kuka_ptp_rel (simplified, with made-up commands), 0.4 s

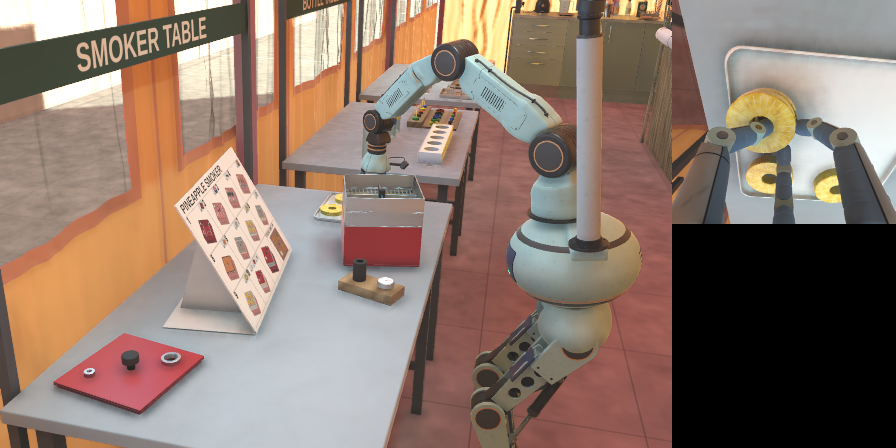R joints 31 47 81 6 44 -98, 490 -307 34, 1 -1 -100, 44 90 0, 26, tips 0 -21 147, 18 11 147, -19 11 146. Torso joints 270. Base. Camera 149 1821 785, 20 -91 -37, -97 -22 2

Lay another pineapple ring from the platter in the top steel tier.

PTP_REL {A1 -0.08, A2 -1.45, A3 0.58, A4 -0.11, A5 0.86, A6 0.22}
GRIP(12.0)
